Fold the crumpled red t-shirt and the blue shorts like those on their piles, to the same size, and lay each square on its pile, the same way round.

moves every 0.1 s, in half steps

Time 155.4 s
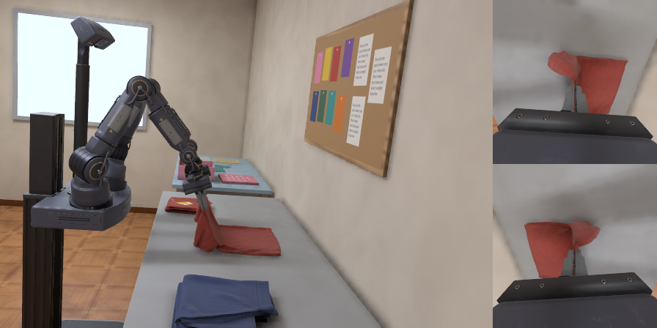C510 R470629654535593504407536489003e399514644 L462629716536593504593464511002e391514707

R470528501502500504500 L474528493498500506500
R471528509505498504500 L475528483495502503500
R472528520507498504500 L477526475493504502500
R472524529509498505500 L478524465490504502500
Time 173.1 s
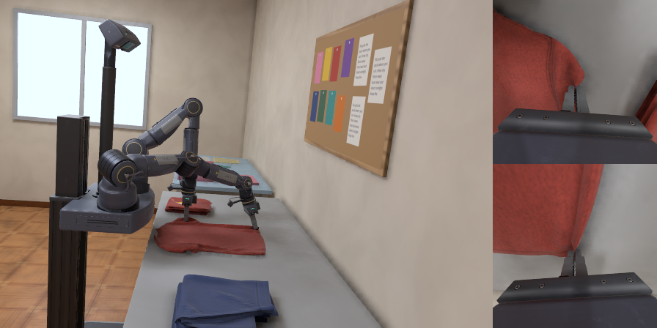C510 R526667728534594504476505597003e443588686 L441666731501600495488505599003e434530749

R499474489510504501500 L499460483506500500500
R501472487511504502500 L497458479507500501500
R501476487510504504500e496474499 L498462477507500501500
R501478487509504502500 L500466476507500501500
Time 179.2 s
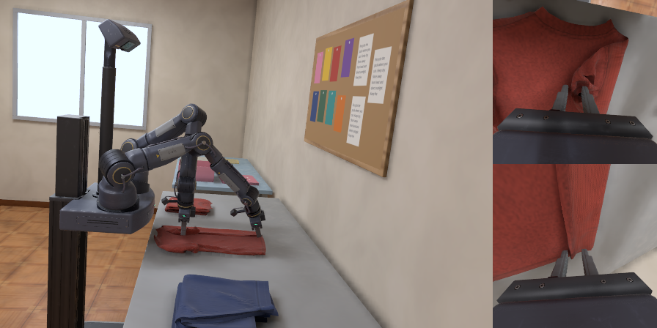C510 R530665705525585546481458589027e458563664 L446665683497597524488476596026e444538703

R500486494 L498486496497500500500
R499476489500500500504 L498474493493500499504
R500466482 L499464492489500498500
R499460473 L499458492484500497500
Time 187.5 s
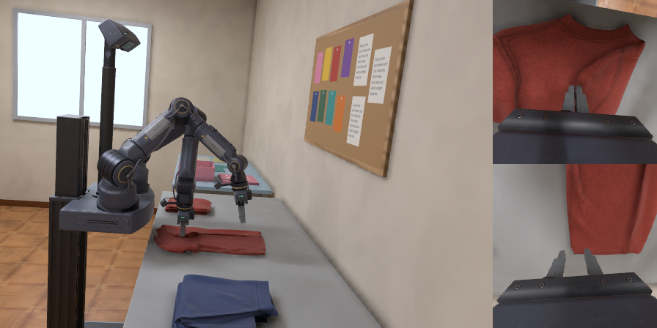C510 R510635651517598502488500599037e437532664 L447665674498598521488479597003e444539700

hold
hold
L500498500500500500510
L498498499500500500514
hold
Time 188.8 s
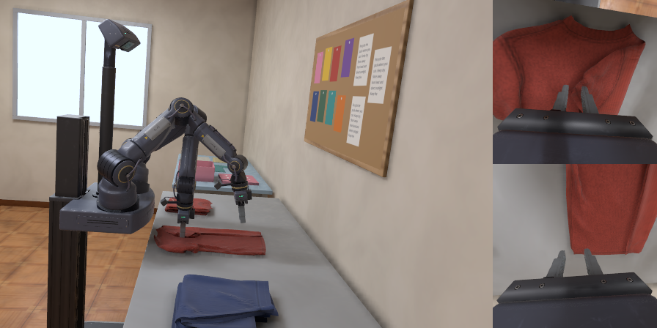C510 R510635651517598502488500599037e437532664 L447664673498599517488483598025e444538702

L500472497480500496506
L500466497479500497500
L503462500480500496500
L509458514488500492500
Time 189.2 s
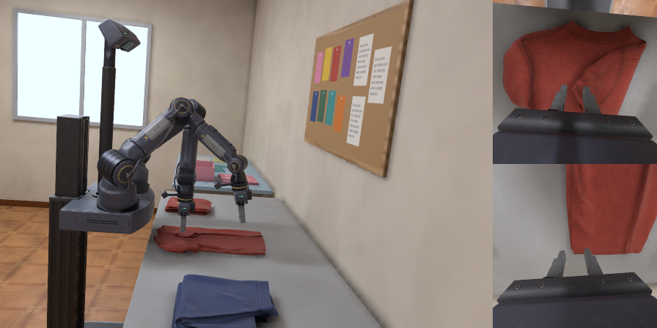C510 R510635651517598502488500599037e437532664 L447657673501600502488498599031e441532712

L516456527496500489500
L521456540501500490500e467464538
L526458546502500491500
L524468542501500493500
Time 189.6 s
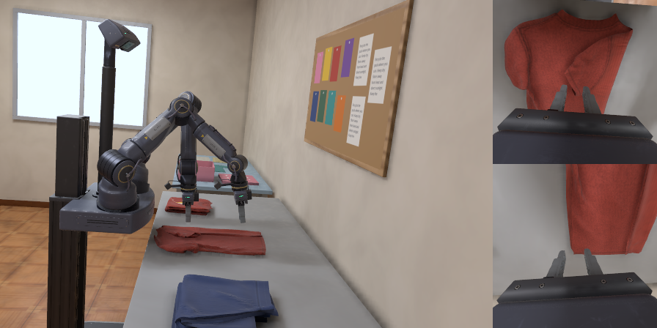C510 R510635651517598502488500599037e437532664 L452648681508600501488500599031e435524721

L521474534501500493500
L510486519
L502494507
L500498500
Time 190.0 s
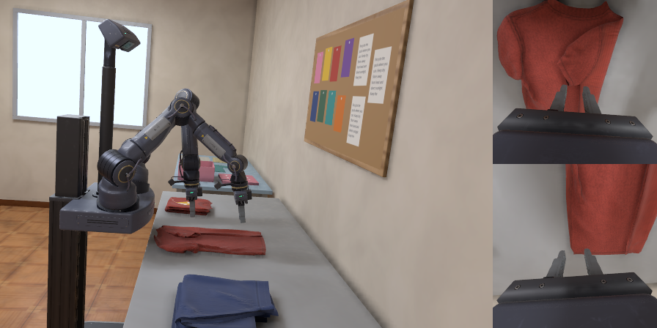C510 R510635651517598502488500599037e437532664 L455645685511599501488500599031e432522725

hold
R495498496 L500498500
R485498484 L517494504
R471498469500500503500 L536490510500502497500
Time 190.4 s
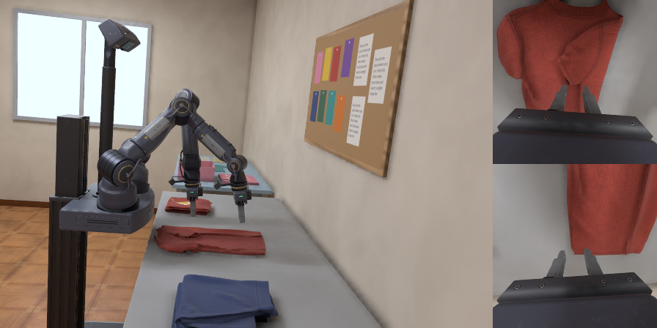C510 R509635650517598502488500599037e436531663 L456645686511599501488500599031e432522726

R456500454 L556486514500504494500
R446502443499500504500 L569484515501504493500
R437502438499500504500 L582484515502504491500
R433504437498500506500 L588488518501504490500e516516512
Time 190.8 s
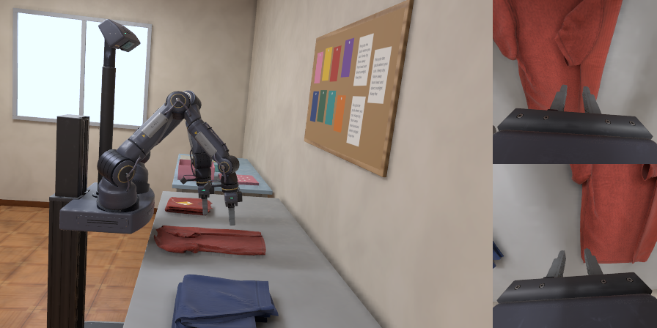C510 R498636639515599502488500599037e434525657 L471642689515599502491500600031e434525731

R431506445499502507500e488478474 L588490515501504490500e516518509
R431506454e487480478 L585490512501504490500e520522507
R434506466499500504500e486482480 L580492511501504490500e522524506
R432506475499500507500e486482483 L582494510501504490500e524526503
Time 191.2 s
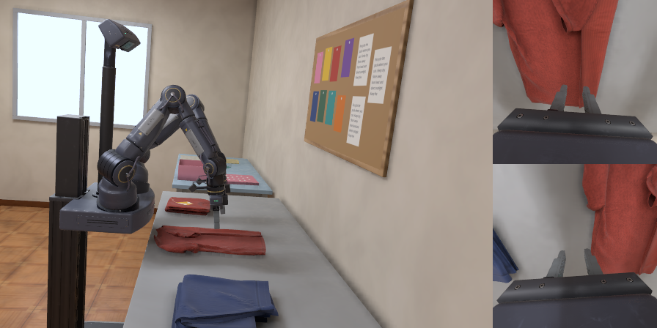C510 R484637629511599501488500599037e431519651 L489640692522598501494500600031e438529733

R432510486501500508500e486486485 L578500499502504491500e528532492
R431512494502500507500e486486485 L580504487505506491500e534538479
R429516502505498507500e488488484 L582510470505506491500e540544466
R430518508505500507500e492490485 L580512453505506491500
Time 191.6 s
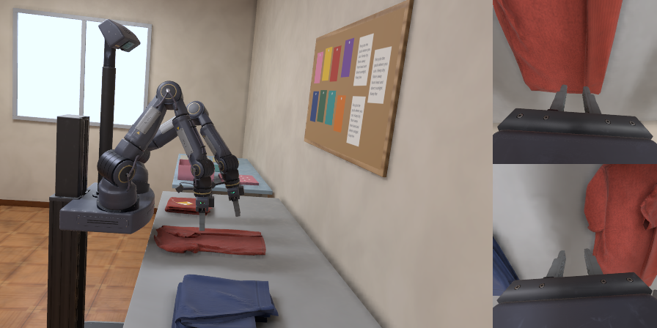C510 R470640628506600503488498599037e428516647 L506641689527596503498498600031e445536730

R433522510503500508500 L579518439505504491500
R441522513503500505500 L572520432505504491500
R450524515503500505500 L562522429505506491500
R462526517503500505500 L549524428504506493500
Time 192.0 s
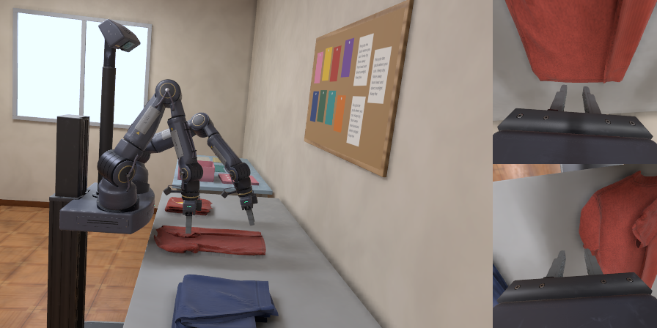C510 R458645630502600506488495599037e428515644 L522646676532594505501494600031e453549717

R471530518503500505500 L536530428
R479530519 L531534431
R483530520 L524538433
R489530519 L517538438
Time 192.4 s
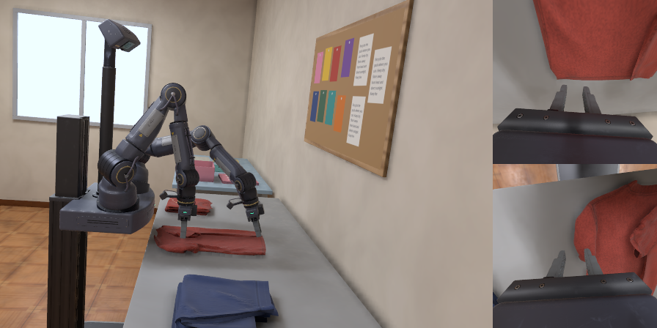C510 R453651634499600507488493599037e433518642 L529653661534594506502493600031e457562705

R491526516 L510534448
R495518512 L506526463
R496510507 L501514480
R496502505 L498504493501500498500
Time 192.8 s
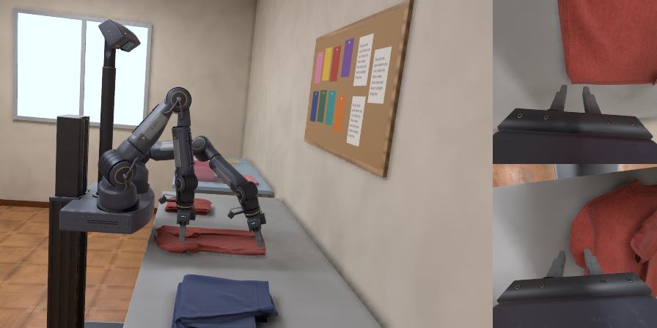C510 R452656636499600507488493599037e438521641 L531659653534594506502493600031e457572697

hold
R499498502
hold
hold
L497496503
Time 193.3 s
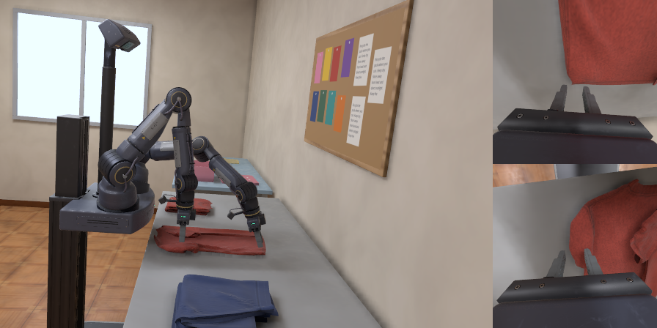C510 R452656637499600507488493599037e438520641 L531659653534594506502492600031e457572696

R500500503 L499496504e498498499
Le498498496
hold
hold
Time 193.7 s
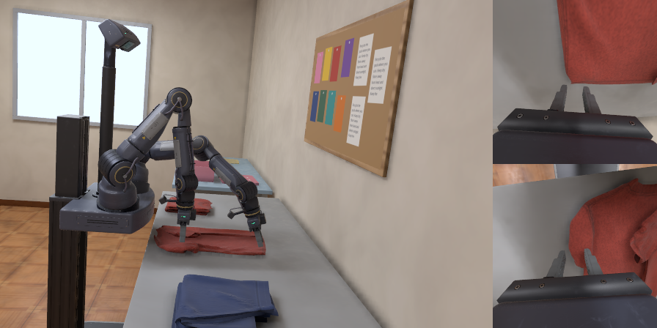C510 R452656637499600507488493599037e438521641 L531659653534594506502493600031e457571696

hold
R497512500 L496508499
R499524502 L497518497
R500532500 L497524497
